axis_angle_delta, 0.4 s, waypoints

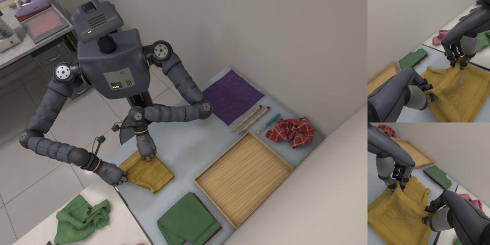R 533 -75 874, -7 18 -98, 72 69 7, 4, tips 15 36 125, 22 54 127, 3 56 126, -13 47 122, -28 49 109. L 478 29 876, 10 -16 -98, -98 -16 -7, 1, tips 16 -36 124, 23 -52 126, 3 -52 126, -13 -47 122, -27 -49 109. Base. Camera 871 203 1835, -48 4 -88, 23 97 -8

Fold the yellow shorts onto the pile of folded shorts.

right position: 0.4 0.2 4.5; rotation: 0.67 -0.73 -0.15 2.8; gripper: 0.0; thumb: 0.5 4.0 -2.1; index: -0.4 -2.5 -1.2; middle: 0.1 -1.2 -0.6; ring: 0.0 0.0 0.0; little: 0.0 0.0 0.0
left position: 0.4 0.3 4.3; rotation: 0.19 -0.97 0.18 2.7; gripper: 0.0; thumb: 0.5 -3.8 -1.9; index: -0.4 2.4 -1.2; middle: 0.2 1.2 -0.6; ring: 0.0 0.0 -0.1; little: 0.0 0.0 0.0
base: 0.0 0.0 0.0
